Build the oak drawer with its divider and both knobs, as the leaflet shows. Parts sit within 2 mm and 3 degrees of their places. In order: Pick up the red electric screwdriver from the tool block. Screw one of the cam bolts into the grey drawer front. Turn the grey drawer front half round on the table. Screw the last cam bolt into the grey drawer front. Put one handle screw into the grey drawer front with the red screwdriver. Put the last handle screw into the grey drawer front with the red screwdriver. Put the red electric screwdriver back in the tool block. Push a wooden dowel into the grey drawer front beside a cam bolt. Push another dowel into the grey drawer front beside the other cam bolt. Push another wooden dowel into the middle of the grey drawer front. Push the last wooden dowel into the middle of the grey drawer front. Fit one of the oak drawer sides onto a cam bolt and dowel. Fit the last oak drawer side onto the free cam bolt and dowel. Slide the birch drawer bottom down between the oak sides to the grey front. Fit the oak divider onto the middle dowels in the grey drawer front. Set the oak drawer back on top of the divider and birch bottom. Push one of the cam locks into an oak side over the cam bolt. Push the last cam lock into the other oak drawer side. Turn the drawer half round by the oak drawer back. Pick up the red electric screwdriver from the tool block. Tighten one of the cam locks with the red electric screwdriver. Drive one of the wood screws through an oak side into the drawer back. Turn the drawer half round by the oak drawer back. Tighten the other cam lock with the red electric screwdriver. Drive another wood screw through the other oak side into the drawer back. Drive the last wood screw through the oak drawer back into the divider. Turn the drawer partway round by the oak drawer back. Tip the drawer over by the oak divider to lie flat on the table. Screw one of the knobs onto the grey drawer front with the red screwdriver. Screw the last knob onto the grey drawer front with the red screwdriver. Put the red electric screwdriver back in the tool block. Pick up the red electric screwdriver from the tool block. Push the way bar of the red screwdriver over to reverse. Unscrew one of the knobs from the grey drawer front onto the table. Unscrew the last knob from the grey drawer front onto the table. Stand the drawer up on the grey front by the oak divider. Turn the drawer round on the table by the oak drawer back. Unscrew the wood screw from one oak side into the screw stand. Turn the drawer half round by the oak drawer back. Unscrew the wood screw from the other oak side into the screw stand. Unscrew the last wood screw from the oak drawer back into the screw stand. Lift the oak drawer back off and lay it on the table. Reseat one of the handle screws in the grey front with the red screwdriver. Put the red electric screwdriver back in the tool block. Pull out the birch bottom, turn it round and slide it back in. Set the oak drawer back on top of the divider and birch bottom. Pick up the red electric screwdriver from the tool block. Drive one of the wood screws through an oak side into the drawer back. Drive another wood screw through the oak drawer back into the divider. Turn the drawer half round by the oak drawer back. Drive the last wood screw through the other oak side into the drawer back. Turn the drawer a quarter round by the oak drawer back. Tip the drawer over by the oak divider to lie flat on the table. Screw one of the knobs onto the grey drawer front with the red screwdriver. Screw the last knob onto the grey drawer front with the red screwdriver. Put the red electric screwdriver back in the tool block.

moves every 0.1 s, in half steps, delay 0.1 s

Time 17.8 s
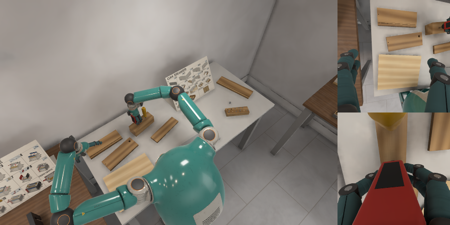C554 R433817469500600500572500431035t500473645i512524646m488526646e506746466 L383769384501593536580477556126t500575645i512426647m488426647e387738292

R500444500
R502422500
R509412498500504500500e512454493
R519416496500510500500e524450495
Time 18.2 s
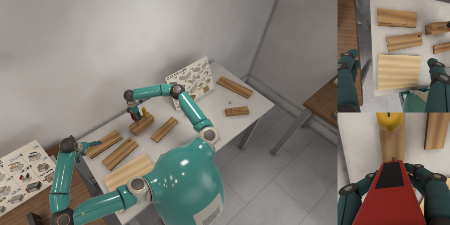C554 R433807469500600500572500431035t500473645i512524646m488526646e507741466 L383769384501593536580477556126t500575645i512426647m488426647e387738292

R547426491500520500500e550450508
R575436487500530500500e572448517
R594444483500538498500
R605448481500542498500
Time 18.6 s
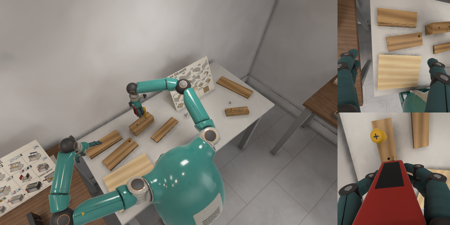C554 R443791467499600500562501422035t500473645i512524646m488526646e518730467 L383769384502593536580477556126t500575645i512426647m488426647e387737291

R609452482500544500500
R610454485498546500500e608466503
R612456487498546500500e608470495
R613460490500548498500e611480491
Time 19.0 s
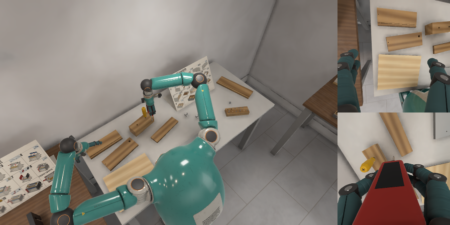C554 R463782464499600501538501408035t500473645i512524646m488526646e540722469 L383769384502593536580477556126t500575645i512426647m488426647e387738291

R615464492500548498500e609492489
R614466496498548500500e611500483
R617472501498548500500e614512479
R620478506499550498500e613524475
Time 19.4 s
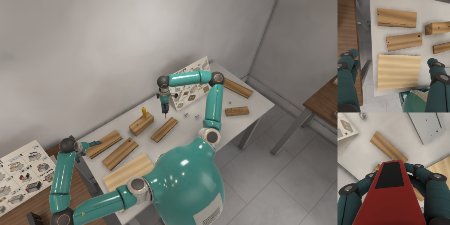C554 R490773461499600500500500400035t500473645i512524646m488526646e564720466 L383769384502593536580477556126t500575645i512426647m488426647e387738291

R619482509500548498500e610532470
R616490513500548498500e604542467
R617494519500548498500
R617502525499548498500
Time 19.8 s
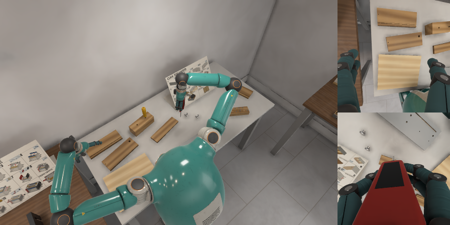C554 R515770463499600500465500406035t500473645i512524646m488526646e588727460 L383769384502593536580477556126t500575645i512426647m488426647e387738291

R616508531500548500500
R614512533500546498500
R611518536499546498500
R610522540500546498500
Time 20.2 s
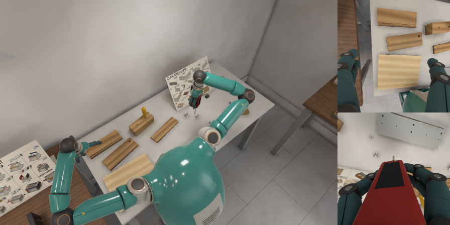C554 R537772468499600500438499421035t500473645i512524646m488526646e607740450 L383769384502593536580477556126t500575645i512426647m488426647e387738291

R610528546500546498500e552532436
R610532548500544498500e545508430
R607536550500542498500e535488430
R601536550500540498500e522474440
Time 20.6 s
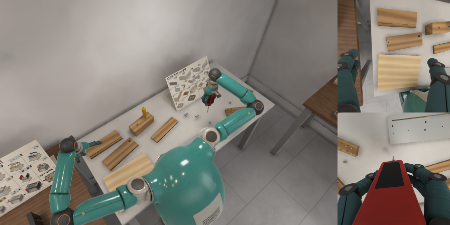C554 R564778478499600499413499450035t500473645i512524646m488526646e618747436 L383769384502593536580477556126t500575645i512426647m488426647e387738291

R601538552500542498500e514478456
R602540555500542498500e508490473
R602544555500540498500e505498487
R596544555500538498500
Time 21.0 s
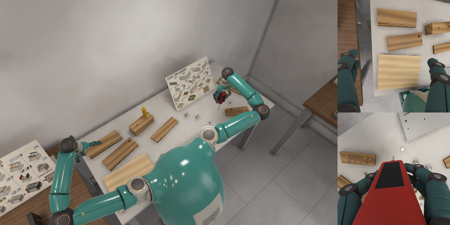C554 R586787489500600499402499479035t500473645i512524646m488526646e622743427 L383769384501593536580477556126t500575645i512426647m488426647e387738291

R592540554502536499500
R585542551502534499500
R563530537502526499500
R540518524500516498500
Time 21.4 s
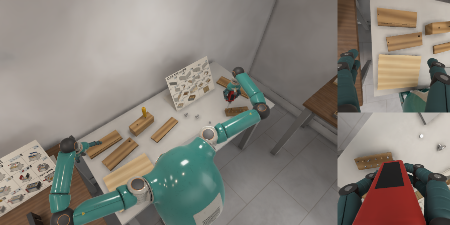C554 R605796500499600499400499506035t500473645i512524646m488526646e621743428 L383769384502593536580477556126t500575645i512426647m488426647e387738291

R518506512
hold
hold
hold
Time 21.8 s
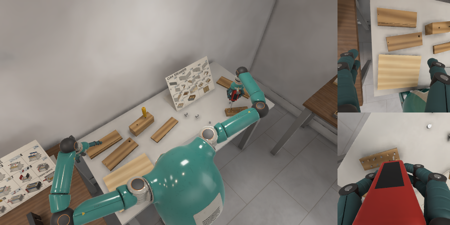C554 R611799503500600499401500513035t500473645i512524646m488526646e620742430 L383769384501593536580477556126t500575645i512426647m488426647e387738291

R496508499
R495518497e503510497
R495522497
R495520497
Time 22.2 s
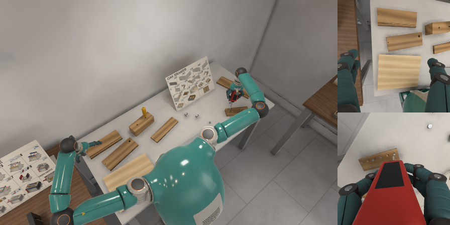C554 R610800503500600499401500513035t500473645i512524646m488526646e621743430 L383769384501593536580477556126t500575645i512426647m488426647e387738292

R497510497
hold
hold
hold
R500502500
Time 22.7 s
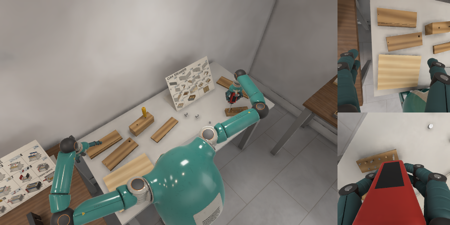C554 R609804503500600499401500513035t500473645i512524646m488526646e621744430 L383769384501593536580477556126t500575645i512426647m488426647e387738292

R500504500
R500504500
R500504500
R500506500
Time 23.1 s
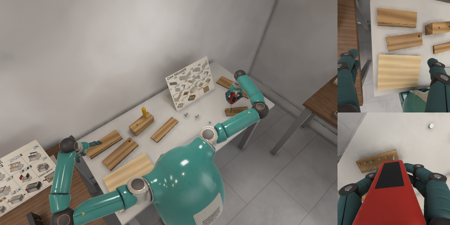C554 R610805503500600499401500513035t500473645i512524646m488526646e621744430 L383769384501593536580477556126t500575645i512426647m488426647e387738292

R500506498
R500506498
hold
hold
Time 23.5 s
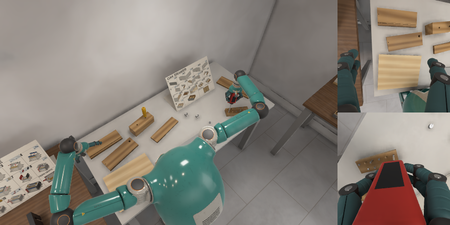C554 R609805502500600499401500513035t500473645i512524646m488526646e621744430 L383769383502593536580477556126t500575645i512426647m488426647e387738292

R500496500
R500486500
R500468502
R500454502
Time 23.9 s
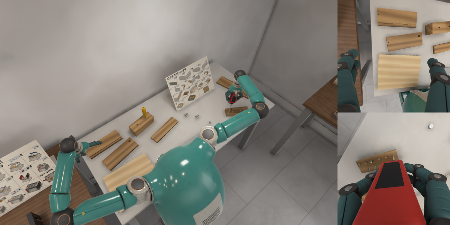C554 R609804503500600499401500513035t500473645i512524646m488526646e621744430 L383769384502593536580477556126t500575645i512426647m488426647e387738292

R500448502
R500450500
R500462500
R500476502
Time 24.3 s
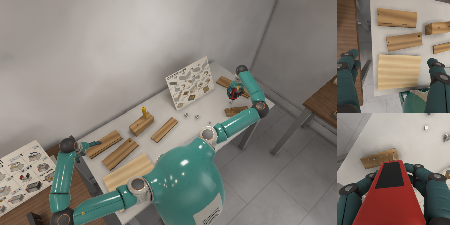C554 R610793503500600499401500513035t500473645i512524646m488526646e620743430 L383769384501593536580477556126t500575645i512426647m488426647e387738292

R500488502
R498494500
Rm500464484
hold
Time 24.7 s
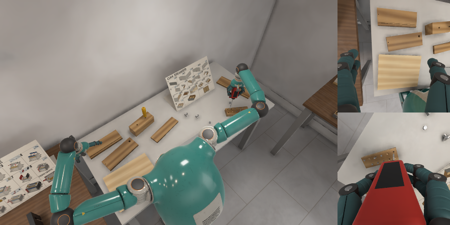C554 R609791503500600499401500513035t500473645i512524646m488526646e620742430 L383769384501593536580477556126t500575645i512426647m488426647e387738292

hold
Lt500505498i500495498m500495498
Lt500514492i500486493m500486493
R500498500 Lt500522484i500477486m500477486
Lt500521482i500477484m500477484
Lt500515487i500484488m500484488
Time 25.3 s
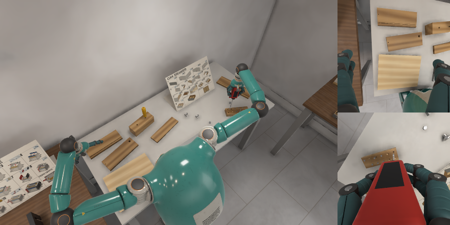C554 R609791503500600499401500513035t500473645i512524646m488526646e620742430 L383769384501593536580477556126t500587638i512414641m488414641e387738292

hold
hold
hold
hold
B498497500
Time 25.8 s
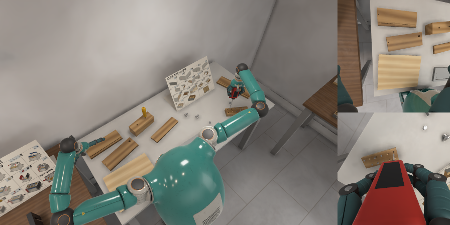C554 R609791503500600499401500513035t500473645i512524646m488526646e620742430 L383769384501593536580477556126t500602626i512398629m488398629e387738292

B494493500
B489488500
B484483500
B480478500
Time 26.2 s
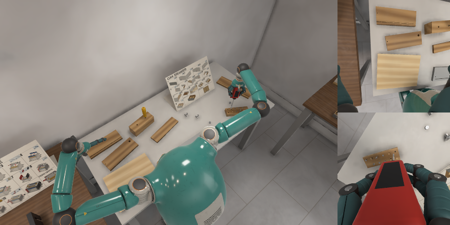C554 R611791503500600499401500513035t500473645i512524646m488526646e624742430 L385769384502593536580477556126t500602626i512398629m488398629e391738291

B477474501
B474471501
B471468500
B469466500
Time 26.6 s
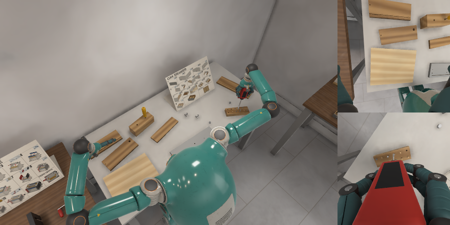C554 R625791502500600499401500513035t500473645i512524646m488526646e638742429 L399769382502593536580477556126t500602626i512398629m488398629e405738290

B467464501
B467463501
B467463500
B467463500
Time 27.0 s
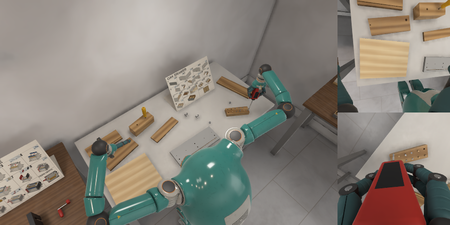C554 R645791500500600499401500513035t500473645i512524646m488526646e658742428 L419769380501593536580477556126t500602626i512398629m488398629e426738288

B467464501
B469466501
B471469500
B475472500
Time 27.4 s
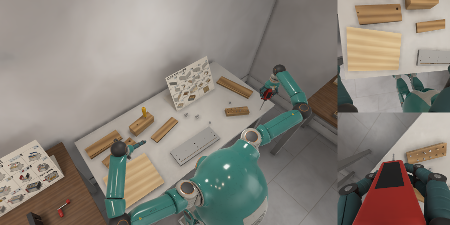C554 R666792499500600499401500513035t500473645i512524646m488526646e679742426 L440769379501593536579477556126t500602626i512398629m488398629e447738286

B478475500
B481479501
B485484500
B490488500
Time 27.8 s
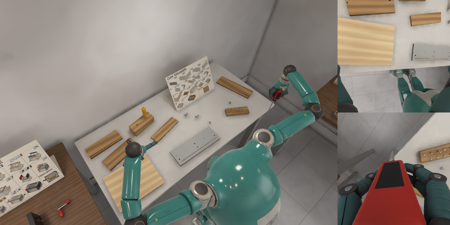C554 R682792498500600499401500513035t500473645i512524646m488526646e694742425 L456769377501593536579477556126t500602626i512398629m488398629e462738285

B494493500
hold
hold
hold
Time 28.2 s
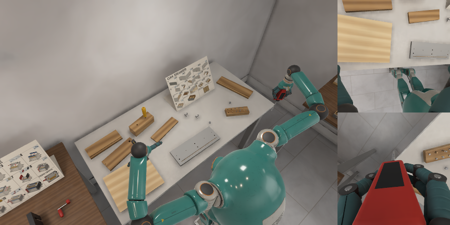C554 R688792497500600499401500512035t500473645i512524646m488526646e699742425 L462769377501593536579477556126t500602626i512398629m488398629e467738285

hold
hold
R485500494500498500500 L513508507500506502500t500497502i500503502m500503502
R464500487500494500500 L525520518497514503500t500489509i500512507m500512507
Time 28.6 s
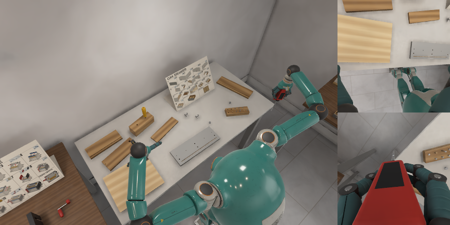C554 R687791497500600499401500512035t500473645i512524646m488526646e698742425 L462769377501593536579477556126t500602626i512398629m488398629e467738285

R433502478500486500500 L542536532495526505500t500488510i500513508m500513508
R408504472500482500500 L560548543495534505500t500489510i500512508m500512508
R393506467500480500500 L572556552494542507500t500489509i500511508m500511508
R391506466500480502500e495504513 L576560555492544508500t500496502i500505503m500505503
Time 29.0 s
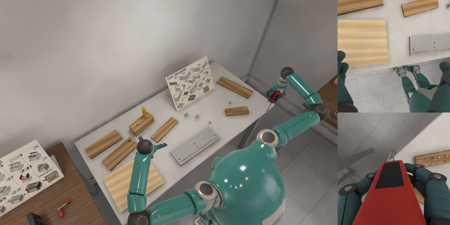C554 R677792494501600499400501505035t500473645i512524646m488526646e699742424 L469774382503594533587481545126t500592634i512409636m488409636e463740292

R387506463500478502500e491504522 L579562558492546508500t500479509i500519508m500519508
R385506465500478502500e484500533 L579560558492546508500t500493503i500505502m500505502
R387506465500478502500e478496540 L579560558492544508500t500480508i500514506m500514506
R389506466500478502500e473496547 L579562558492544506500t500506498i500495499m500495499e490528613
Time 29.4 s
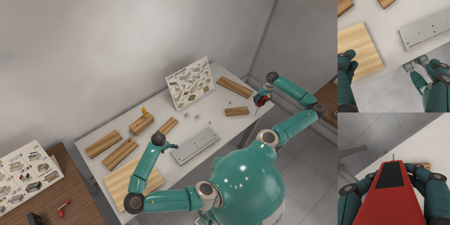C554 R650794485501600500401501488035t500473645i512524646m488526646e697742429 L488789395507597524599490511126t500576644i512424644m488424644e456745312

R387506463500478502500 L579562556494544507500t500508497e500528613
R385506463500478502500 L576558555494544507500
R387508463500478500500 L577560555494544509500i500497498m500497498
R387506465500478500500 L579560558494544509500
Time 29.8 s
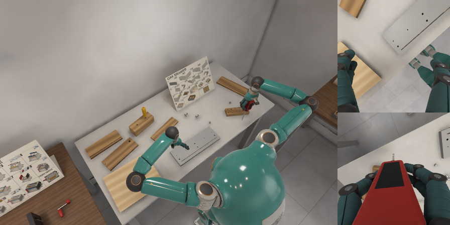C554 R629796479500600500404500474035t500473645i512524646m488526646e689741440 L503801405508598517598495483126t500579643i512421644m488421644e456752337

R387506465498478501500 L579562558492544508500
R385506463498478501500 L581562558492546508500
R387506463500478502500e410490561 L579562556494546507500e561528600
R389506464501478502500e403490555 L579560556494544507500
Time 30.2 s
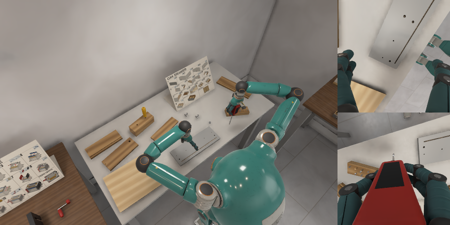C554 R601798470501600499410500456035t500473645i512524646m488526646e673739455 L522816419506600507585499447126t500582641i512420642m488420642e465760363

R391506466500480502500e400492549 L576556553494542507500
R401508468500482502500 L569554547494538507500
R425504476500486502500 L550538534497528505500
R456500486500490502500 L530522521499518504500
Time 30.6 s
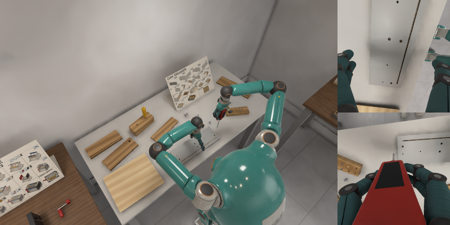C554 R578800463501600499418500443035t500473645i512524646m488526646e652738466 L538828430501600501565500424126t500582641i512419642m488419642e480766381

R481498493 L514510509
R495498497
hold
hold
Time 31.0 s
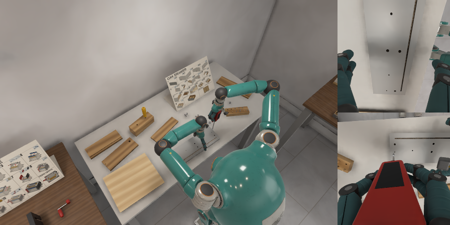C554 R572800461500600499420500439035t500473645i512524646m488526646e646738468 L542831433499600500558500419126t500582641i512419642m488419642e485767385

hold
hold
L500512500t500497502i500499500m500499500
L498528501500502500500t500489505i500505502m500505502
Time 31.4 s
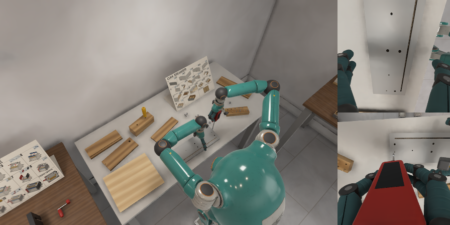C554 R572800461500600499420499440035t500473645i512524646m488526646e646738468 L542832433500600500558500419126t500582641i512419642m488419642e485767385

L495546503t500497501i500502501m500502501
L493556503500502498500t500492503i500505502m500505502
L496554501t500482505i500513505m500513505
L498542501500502500500t500468507i500523507m500523507
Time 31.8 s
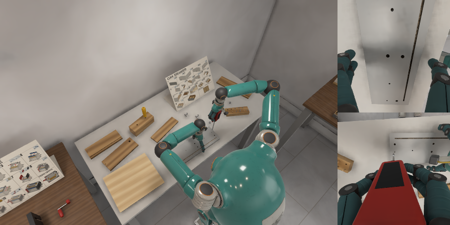C554 R572800461500600499420499440035t500473645i512524646m488526646e646738468 L541840434500600500557500418126t500576644i512422644m488422644e485772385

L500528500t500509497i500497500m500497500
L498522500t500516494i500491497m500491497
Lt500517493i500489496m500489496
L500504502t500507497i500495498m500495498
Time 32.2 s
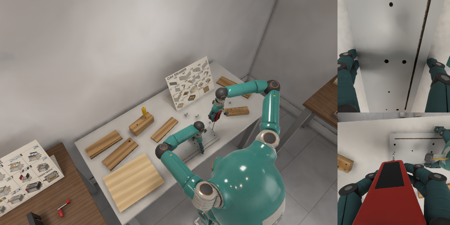C554 R572800461500600499420499440035t500473645i512524646m488526646e646738468 L541847434501600499557499418126t500577644i512424645m488424645e485776385

Lt500501500i500499499m500499499
Lt500498501i500501500m500501500
Lt500491503i500505503m500505503
Lt500484503i500511503m500511503
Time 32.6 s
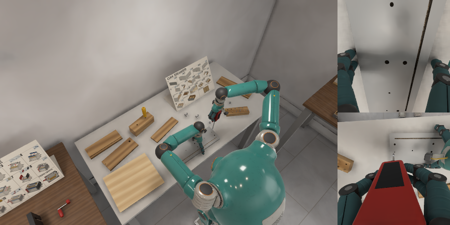C554 R572800461500600499420499440035t500473645i512524646m488526646e646738468 L541847434500600500557500418126t500580643i512422644m488422644e485776385

Lt500488502i500511502m500511502
Lt500495501i500512501m500512501
Lt500500502i500506502m500506502
Lt500477507i500520506m500520506
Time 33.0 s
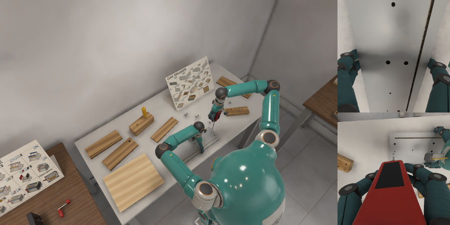C554 R572800461500600499420499440035t500473645i512524646m488526646e646738468 L541847434500600500557500418122t500571645i512432646m488432646e485776385

Lt500454505i500534505m500534505
Lt500447503i500539504m500539504
Lt500444501i500542500m500542500
Lt500444501i500543500
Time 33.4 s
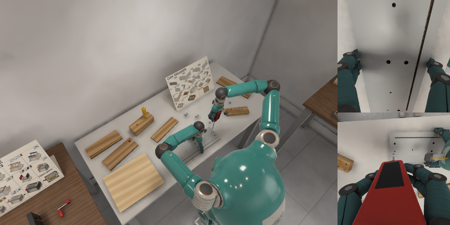C554 R572800461500600499420499440035t500473645i512524646m488526646e646738468 L541847434501600500557499418120t500570647i512433648m488433648e485776385

hold
L500502500502500500500t500443501i500541501m500541501
hold
R500500498
R499506496
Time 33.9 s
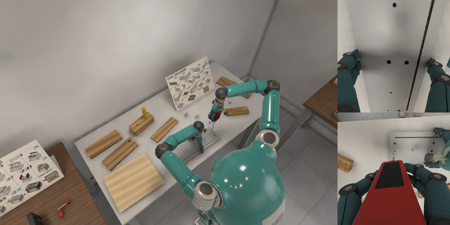C554 R572800461500600499420499440035t500473645i512524646m488526646e646738468 L541847434501600499557499418119t500571647i512434647m488434647e485776385

R500514492
R500518490
R500516490
R499508494
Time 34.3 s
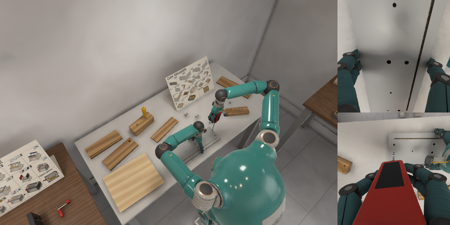C554 R572803459500600499420500440035t500473645i512524646m488526646e646739468 L541847434501600499557499418119t500571647i512434647m488434647e485776385

hold
hold
R500500498
R500502498
hold
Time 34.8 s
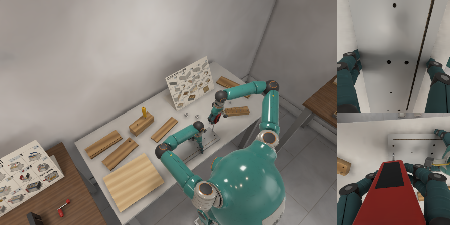C554 R572804459500600499420499440035t500473645i512524646m488526646e645740469 L541847434501600499557499418119t500571647i512434647m488434647e485776385

R500500500t500543476i500466484m500464483
hold
hold
R500500500
R500502500
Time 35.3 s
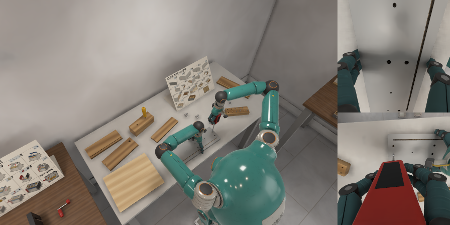C554 R572805458500600499420499440035t500473645i512524646m488526646e645740469 L541847434501600499557499418119t500571647i512434647m488434647e485776385

R500502500
R500502500
hold
hold
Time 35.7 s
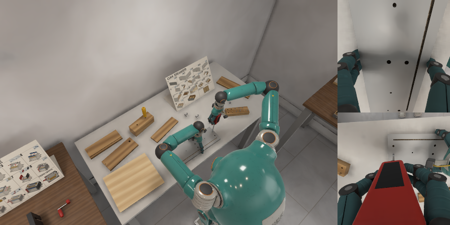C554 R572806458500600499420499440035t500473645i512524646m488526646e645740469 L541847434501600499557499418119t500571647i512434647m488434647e485776385

hold
R500498500
R500502500
R500506500
R500506500
R500506500
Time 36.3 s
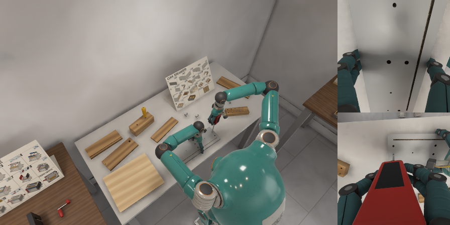C554 R572807458500600499420499440035t500473645i512524646m488526646e645740469 L541847434501600499557499418119t500571647i512434647m488434647e485776385

hold
hold
hold
hold
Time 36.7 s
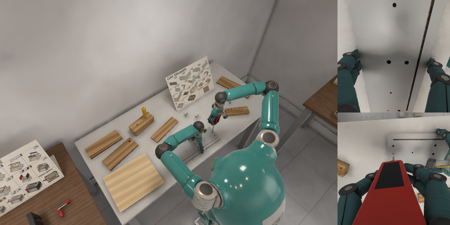C554 R572807458500600499420499439035t500473645i512524646m488526646e645741469 L541847434501600499557499418119t500571647i512434647m488434647e485776385

R502506500
hold
hold
hold
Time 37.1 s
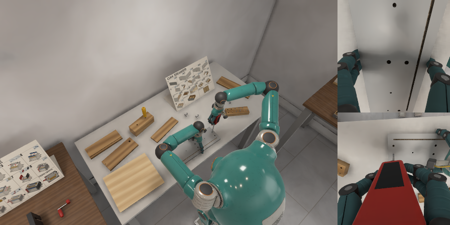C554 R572807459500600499421499439035t500473645i512524646m488526646e645741469 L541847434501600499557499418119t500571647i512434647m488434647e485776385

hold
hold
hold
hold
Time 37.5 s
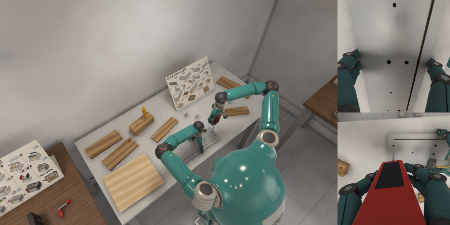C554 R572807459500600499421499439035t500473645i512524646m488526646e645741469 L541847434501600499557499418119t500571647i512434647m488434647e485776385

R502510500
R502512500
hold
hold
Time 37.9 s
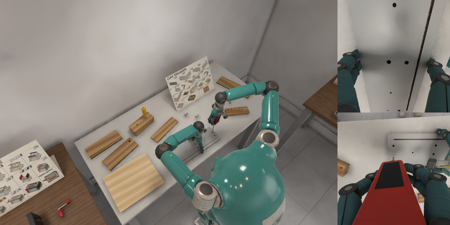C554 R572807459500600500421499439035t500473645i512524646m488526646e645741469 L541847434501600499557499418119t500571647i512434647m488434647e485776385

hold
R502514500
R502518500
R502522500
